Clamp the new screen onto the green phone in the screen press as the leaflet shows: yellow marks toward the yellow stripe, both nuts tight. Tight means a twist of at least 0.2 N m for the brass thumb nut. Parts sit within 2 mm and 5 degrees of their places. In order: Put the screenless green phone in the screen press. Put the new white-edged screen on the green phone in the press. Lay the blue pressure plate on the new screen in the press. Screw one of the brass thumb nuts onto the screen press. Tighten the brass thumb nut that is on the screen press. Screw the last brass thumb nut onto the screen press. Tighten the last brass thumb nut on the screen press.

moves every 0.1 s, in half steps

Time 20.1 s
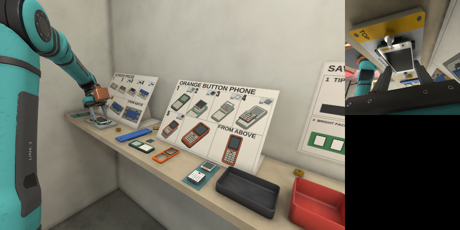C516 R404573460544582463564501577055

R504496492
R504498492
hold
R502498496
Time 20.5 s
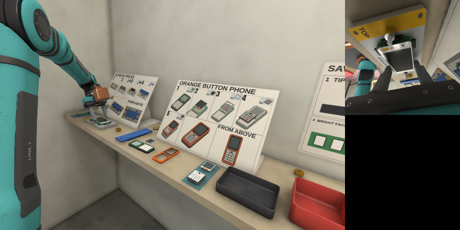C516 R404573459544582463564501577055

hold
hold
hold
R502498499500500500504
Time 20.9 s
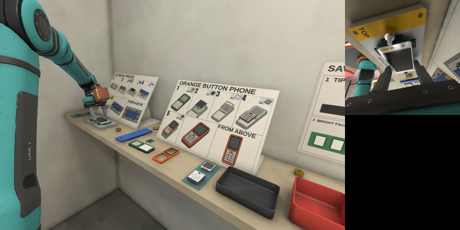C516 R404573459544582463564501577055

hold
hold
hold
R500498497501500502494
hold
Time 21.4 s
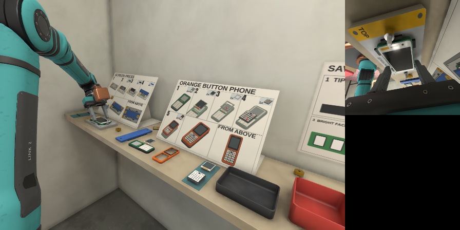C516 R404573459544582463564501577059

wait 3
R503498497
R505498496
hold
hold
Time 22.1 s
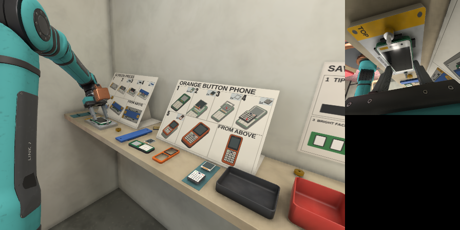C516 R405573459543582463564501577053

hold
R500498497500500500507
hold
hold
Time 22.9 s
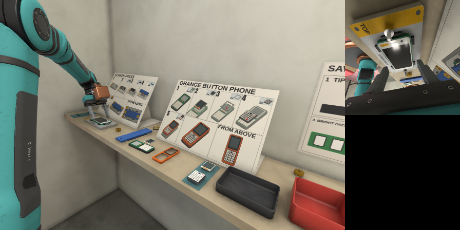C516 R405570459544582463563501577070

R548446467503456503500
R583448440505430506500
R608460423504412507500
R624476413504400507500
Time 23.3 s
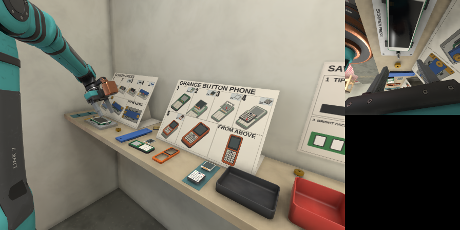C516 R419563450551584485526501597070

R626488411503394503500
R627496411503392504500
R623502412502394502500
R612510416502402502500
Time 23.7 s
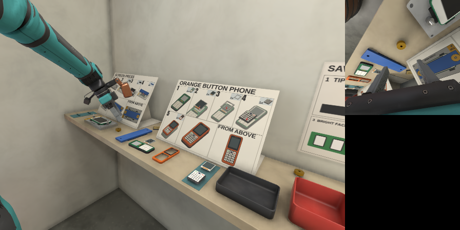C516 R441562435548586518463501593070

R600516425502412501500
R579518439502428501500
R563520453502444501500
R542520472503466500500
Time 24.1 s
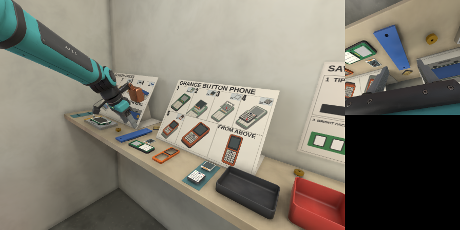C516 R454566425535587536428500570070

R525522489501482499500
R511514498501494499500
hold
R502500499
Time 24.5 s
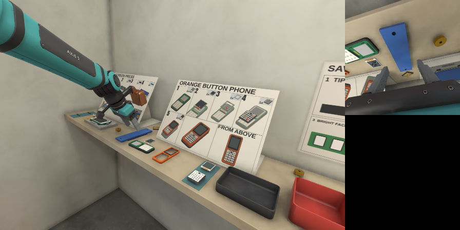C516 R457569424534586538425500566070

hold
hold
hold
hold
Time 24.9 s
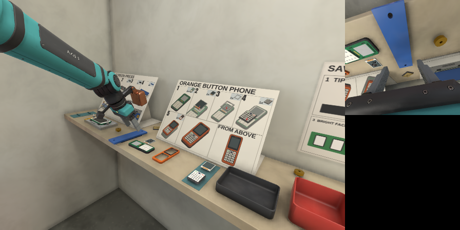C516 R457569424534586538425500566070

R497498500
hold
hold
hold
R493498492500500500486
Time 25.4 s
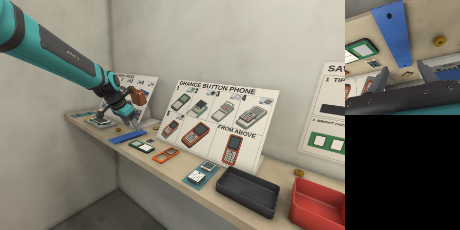C516 R457569424534586538425500566070

R485502486
R477514480
R475526477498500501500
R483538486
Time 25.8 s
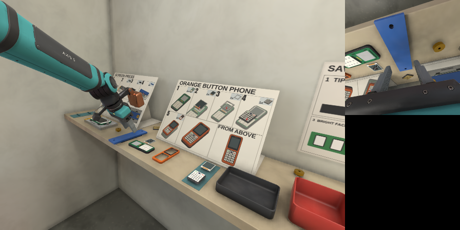C516 R454571422534586538425500566056

R495540497
R504536505
R505522506
R503510503
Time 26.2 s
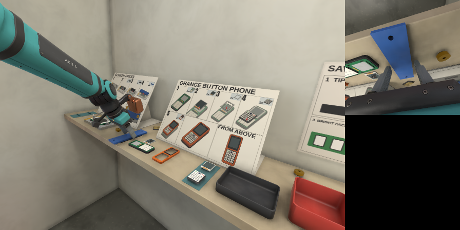C516 R453577422533587537425500566056

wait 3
R500498497500500500460
R500498497500500500460
R500498497500500500460
hold
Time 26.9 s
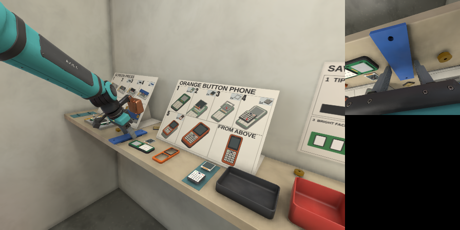C516 R453578422533587537425500566056

hold
hold
R500498500500500500490
R500498500500500500490
R500496500500500500490
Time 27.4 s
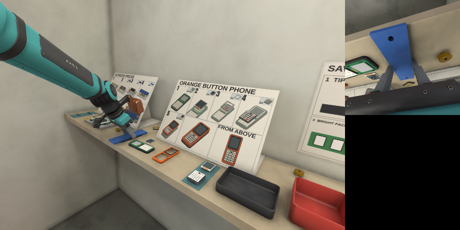C516 R454578422533587537425500566048

R499484498
R497468497
R487442488502498499500
R473420481502492499500
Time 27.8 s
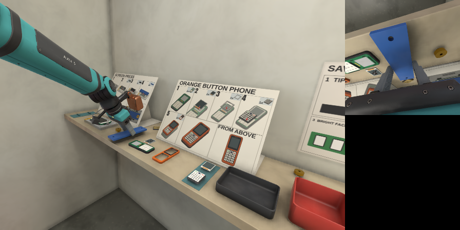C516 R452572421533587537425500566048

R440410488503470500500
R411416509503444500500
R391440546501422502500
R389466575500410500500
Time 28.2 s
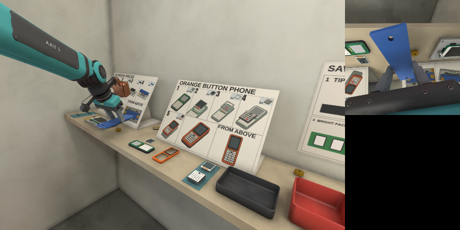C516 R438559424519586547407501537048

R394488594500406500500
R399500598501406502500
R401506601500404502500
R402510604500404502500
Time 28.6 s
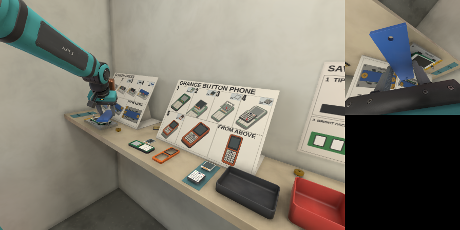C516 R420560441492587549402501481048

R402516604500402502500
R404520604499404502500
R418526590501416503500
R435528572501432503500
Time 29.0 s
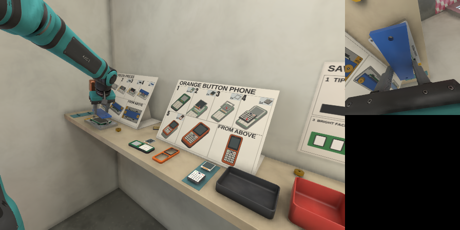C516 R406563457470587538422501437048

R460528542500458503500
R480524520500478503500
R494514505
hold
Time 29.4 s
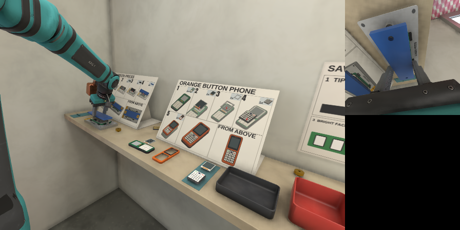C516 R400568462462587532436500423048

R502500499
hold
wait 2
R504500499
R504502499
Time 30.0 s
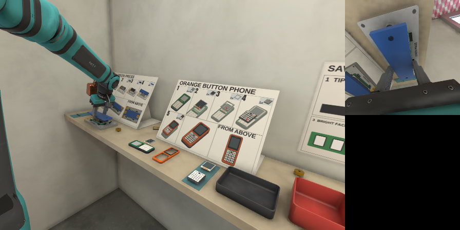C516 R400568463462587532436500423048

R504504499
R503506497
R502506496
R500506497
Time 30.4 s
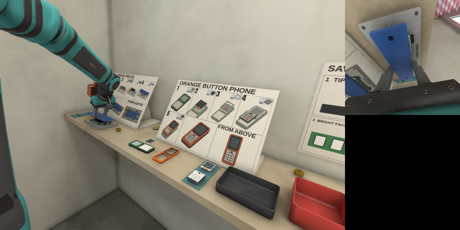C516 R401570463461587532436500423048

R500506497
R500506497
R500506497
R502506499
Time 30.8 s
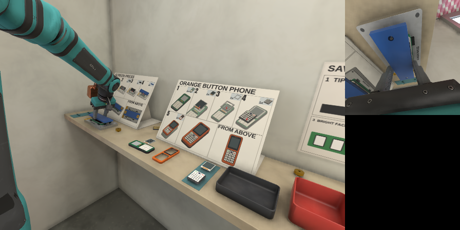C516 R401571463462587532436500423048

R502506499
R502506499
hold
hold
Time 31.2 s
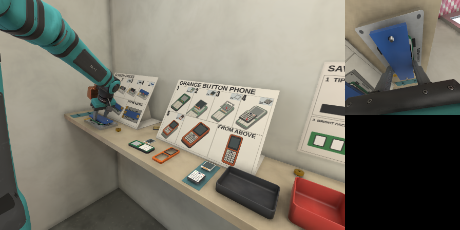C516 R401572463461587532436500423048

R500496497
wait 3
R502498499500500500515
hold
hold
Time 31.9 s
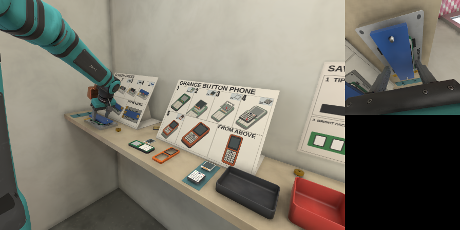C516 R401573463462587532436500423063

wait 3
R502488496
R505476493500498500500
R518460481498488494500
R534450465494472489500
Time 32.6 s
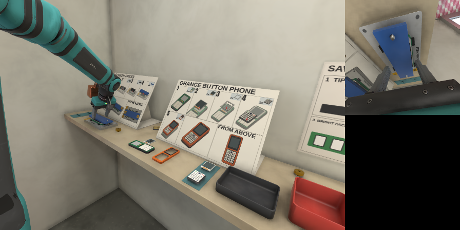C516 R402569462462587531437500422063

R558452442490444480500
R583462424486418470500
R600478413488402463500
R605488414491398458500
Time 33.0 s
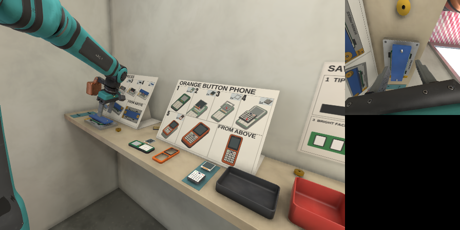C516 R414563450467594510475502403063

R601502425495400456500
R591512437500406454500
R573522454504420460500
R556526466507438467500
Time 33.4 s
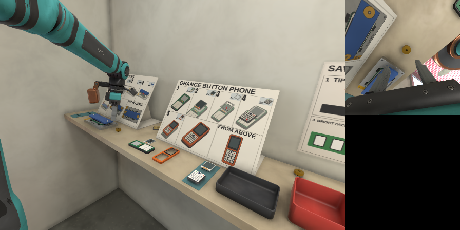C516 R430564439490600498531501405063

R533528482507462479500
R517524490
R504516496502494496500
hold
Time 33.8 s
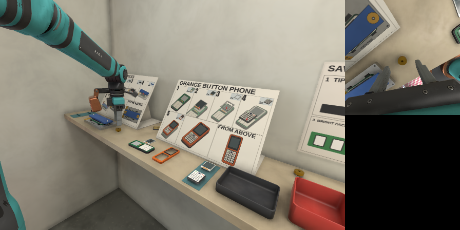C516 R435569437500600500547500412063

hold
hold
R501508498500492500485
R500520500500484500500
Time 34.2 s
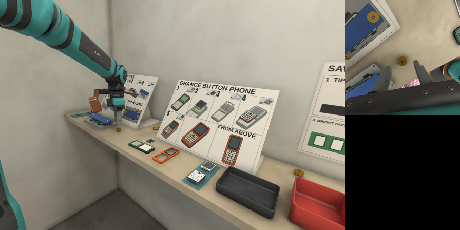C516 R435570437500600500549500413048

R500538500500476500500
R500546500500476500500
R501542498500482500500
R501528498500490500500
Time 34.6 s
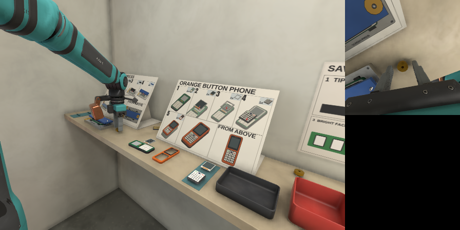C516 R435578437500600500560500420048

R500514497
hold
hold
hold
R500498500500500500460
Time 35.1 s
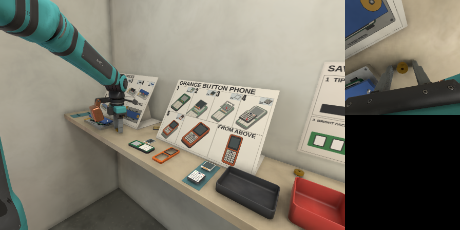C516 R435579437500600500561500421048

R500498500500500500460
R501498498500500500460
R500498497500500500474
R500496497
